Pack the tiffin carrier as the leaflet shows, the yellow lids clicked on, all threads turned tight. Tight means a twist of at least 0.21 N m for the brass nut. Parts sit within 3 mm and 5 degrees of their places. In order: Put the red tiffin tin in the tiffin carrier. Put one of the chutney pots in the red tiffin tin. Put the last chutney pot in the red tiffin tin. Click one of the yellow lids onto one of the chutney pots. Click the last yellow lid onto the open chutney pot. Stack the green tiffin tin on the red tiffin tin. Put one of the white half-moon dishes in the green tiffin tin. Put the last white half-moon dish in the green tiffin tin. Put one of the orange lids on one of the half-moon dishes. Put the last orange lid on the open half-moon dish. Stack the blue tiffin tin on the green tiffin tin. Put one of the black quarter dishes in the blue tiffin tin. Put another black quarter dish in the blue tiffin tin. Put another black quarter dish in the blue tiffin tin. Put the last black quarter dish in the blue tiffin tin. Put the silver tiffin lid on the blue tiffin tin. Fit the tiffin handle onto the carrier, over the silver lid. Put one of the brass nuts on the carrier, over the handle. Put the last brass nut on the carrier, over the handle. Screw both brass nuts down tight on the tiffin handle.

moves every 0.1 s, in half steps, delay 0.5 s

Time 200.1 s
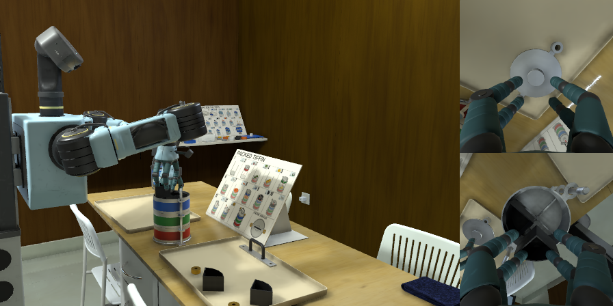C509 R447583596494600501474499403051t519466631i519534631m481523631r481478632e472522522 L444608658500600500543500590039t519528631i519472631m481472631r481528631e369535659

hold
hold
hold
Rm500491500r500508500
Rm500487500r500511500
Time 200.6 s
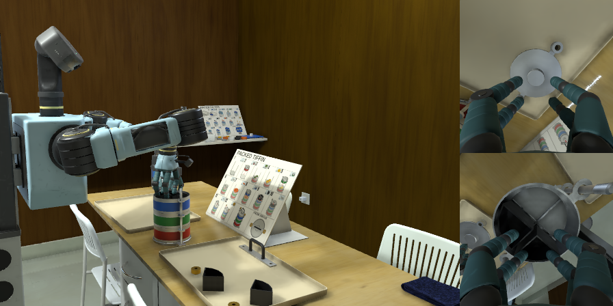C509 R447589597494600501474499403051t519466631i519534631m481524631r481478631e472525523 L444608658500600500543500590039t519528631i519472631m481472631r481528631e369535659

hold
hold
R499500497
Rm500498500
Rr500501500
hold
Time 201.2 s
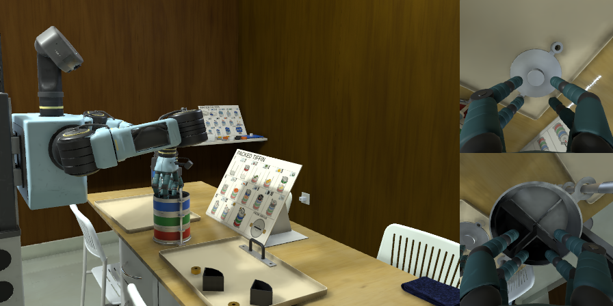C509 R447590596494600501474500403051t519466631i519534631m481516631r481484631e472525523 L444608658500600500543500590039t519528631i519472631m481472631r481528631e369535659

hold
R499476497
R500452496
R505416485
R511396470500504500500
R521404444500526500500
R532428418499550502500
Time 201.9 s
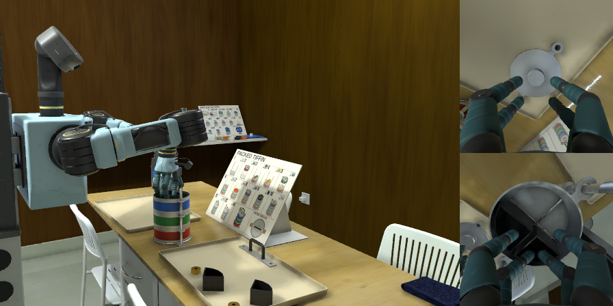C509 R447589596494600501474499403051t519466631i519534631m481510631r481489631e472525523 L444608658500600500543500590039t519528631i519472631m481472631r481528631e369535659

R541468395501574503500
R549502379501586503500e523490369
R550530373501588503500
R550544373503586504500
R549552375503582504500
